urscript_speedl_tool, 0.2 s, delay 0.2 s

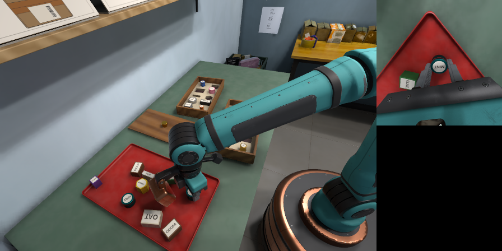R -29 553 306, 0 100 0, 51 0 -86, 38. Base. Camera 584, -5 66 75, 100 7 0

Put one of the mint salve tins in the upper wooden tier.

speedl(in_tool([0.004, 0.001, -0.142, 0.00, 0.00, 0.00]), a=5)
rq_move(190)
set_base([0.000, 0.000, 0.00])
